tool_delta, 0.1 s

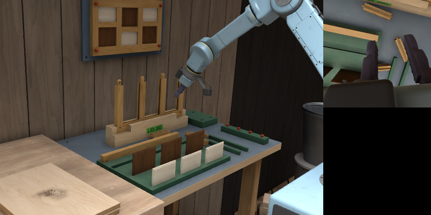R 76 335 1362, -42 86 30, 37 -14 92, 34. Base. Camera 511, 1 28 96, 100 -5 0

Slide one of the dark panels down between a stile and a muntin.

R475479499508493474496 B500500500
